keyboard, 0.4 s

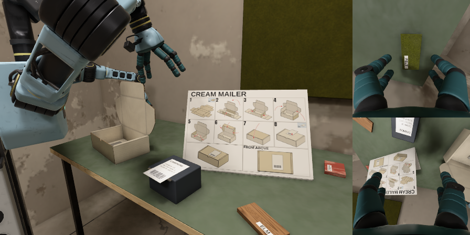R -47 31 649, 31 93 21, -83 16 54, 112, tips 19 -66 131, 19 66 131, -19 66 131, -19 -66 131. L -234 301 1293, 0 100 0, -93 0 38, 78, tips 19 47 131, 19 -47 131, -19 -47 131, -19 47 131. Base. Camera 374, -1 26 97, 100 4 0

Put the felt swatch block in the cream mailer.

L> d1 f40 s1 x1
